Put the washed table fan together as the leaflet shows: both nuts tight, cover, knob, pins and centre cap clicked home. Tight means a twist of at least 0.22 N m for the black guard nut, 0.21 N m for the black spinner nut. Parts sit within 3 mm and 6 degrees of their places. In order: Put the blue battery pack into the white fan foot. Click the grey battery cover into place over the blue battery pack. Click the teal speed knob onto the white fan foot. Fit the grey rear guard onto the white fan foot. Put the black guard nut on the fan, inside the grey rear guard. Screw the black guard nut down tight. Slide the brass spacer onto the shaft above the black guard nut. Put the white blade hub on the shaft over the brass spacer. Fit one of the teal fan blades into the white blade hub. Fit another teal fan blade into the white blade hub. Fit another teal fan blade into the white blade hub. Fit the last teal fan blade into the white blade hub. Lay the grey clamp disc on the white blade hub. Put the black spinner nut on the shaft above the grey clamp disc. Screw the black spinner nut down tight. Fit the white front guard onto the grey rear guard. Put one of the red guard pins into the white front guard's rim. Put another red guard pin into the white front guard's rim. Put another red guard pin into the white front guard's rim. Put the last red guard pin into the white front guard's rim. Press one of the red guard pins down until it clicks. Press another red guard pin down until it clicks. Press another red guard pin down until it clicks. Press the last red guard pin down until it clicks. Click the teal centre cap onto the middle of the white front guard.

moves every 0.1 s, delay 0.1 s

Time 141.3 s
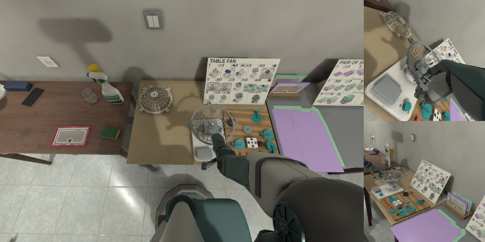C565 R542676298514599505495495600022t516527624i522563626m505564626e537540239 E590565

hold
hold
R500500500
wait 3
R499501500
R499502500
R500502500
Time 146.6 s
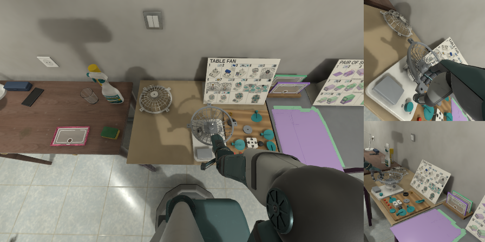C565 R542679298513599505496495600042t516518624i522574625m505574625e537543243 E590565

R500497500
R500493500t500501500
R500488500
R500484500
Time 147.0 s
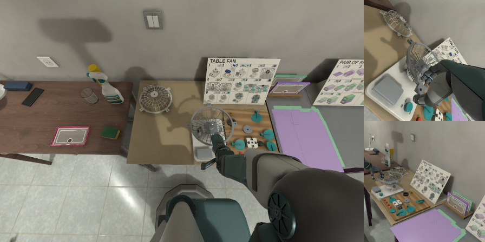C565 R542678298513599505496495600043t515518624i521576626m504576625e537542241 E590565

R500485499
R500489499
R500495500
hold
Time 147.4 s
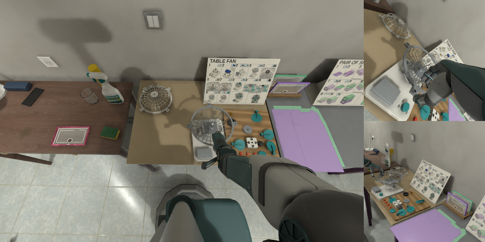C565 R542672298513599505496495600043t515518624i521576626m504576625e536538236 E590565

hold
hold
hold
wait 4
R502499504t500491500i500510500m500510500
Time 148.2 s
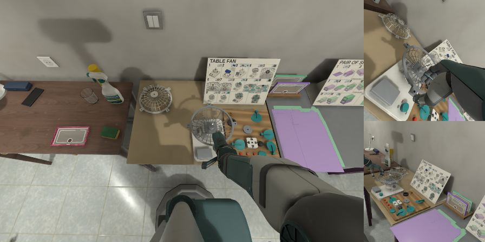C565 R542672298513599505496495600043t515518624i521576626m504576625e536538236 E590565

R504498510500502501500t500487500i500513500m500513500
R508497518499503502500t500489500
R512496527499504502500
R516494535499505502500
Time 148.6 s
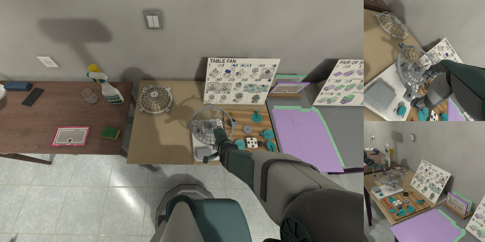C565 R544671304512599504499496600066t515507624i521588626m504588625e537539237 E590565

R520493540500506503500
R519494537500506503500
R516495531500505502500
R512496521500503501500
